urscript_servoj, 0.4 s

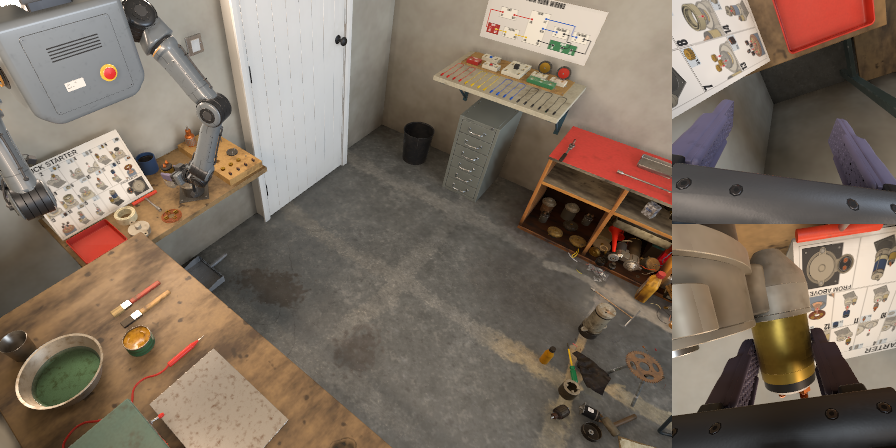R joints -42 14 -21 71 22 45 16, 160 -232 136, 95 16 -28, -17 99 0, 52. L joints -31 6 -5 126 25 -95 42, 250 265 277, 0 0 -100, -87 50 0, 94. Torso joints 728. Base. Camera -1294 384 1266, 44 -54 -72, -76 -65 1
servoj([-0.7381, 0.2447, -0.3652, 1.2423, 0.3880, 0.7875, 0.2858]) # right
rq_move(115) # right
servoj([-0.5384, 0.1005, -0.0894, 2.2024, 0.4427, -1.6660, 0.7327]) # left
rq_move(0) # left
set_torso([0.728])
set_base([0.000, 0.000, 0.0000])

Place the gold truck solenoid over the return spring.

servoj([-0.7384, 0.2446, -0.3650, 1.2425, 0.3881, 0.7898, 0.2862]) # right
rq_move(74) # right
